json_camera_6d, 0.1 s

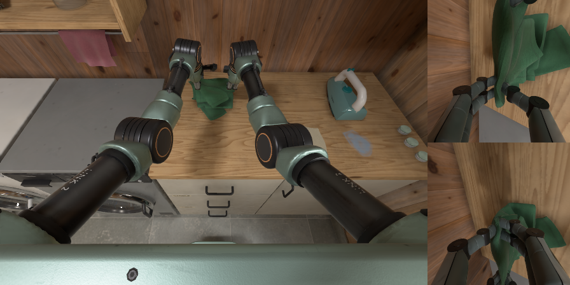R 75 -261 792, -6 3 100, -6 100 -4, 2, tips 0 -11 144, 12 7 146, -12 8 146. L -63 -267 793, 6 3 100, 0 100 -3, 1, tips 0 10 145, 12 -9 147, -12 -8 146. Base. Head 0 57. Camera 1530, 0 -54 -84
{"right": {"position": [0.075, -0.261, 0.792], "rotation": [0.996, 0.066, 0.055, -0.064, 0.997, -0.037], "gripper": 0.002, "thumb": [0.000, -0.011, 0.144], "index": [0.012, 0.007, 0.146], "middle": [-0.012, 0.008, 0.146]}, "left": {"position": [-0.063, -0.267, 0.793], "rotation": [0.998, -0.004, -0.065, 0.002, 1.000, -0.029], "gripper": 0.001, "thumb": [0.000, 0.010, 0.145], "index": [0.012, -0.009, 0.147], "middle": [-0.012, -0.008, 0.146]}, "base": [0.000, 0.000, 0.000], "head": [-0.002, 0.994]}

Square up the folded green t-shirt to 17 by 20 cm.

{"right": {"position": [0.075, -0.252, 0.797], "rotation": [0.996, 0.067, 0.053, -0.064, 0.995, -0.074], "gripper": 0.000, "thumb": [0.000, 0.019, 0.125], "index": [0.012, -0.018, 0.132], "middle": [-0.012, -0.016, 0.133]}, "left": {"position": [-0.064, -0.256, 0.799], "rotation": [0.998, -0.003, -0.060, -0.001, 0.998, -0.068], "gripper": 0.000, "thumb": [0.000, -0.021, 0.124], "index": [0.012, 0.019, 0.131], "middle": [-0.012, 0.017, 0.132]}, "base": [0.000, 0.000, 0.000], "head": [-0.002, 0.992]}
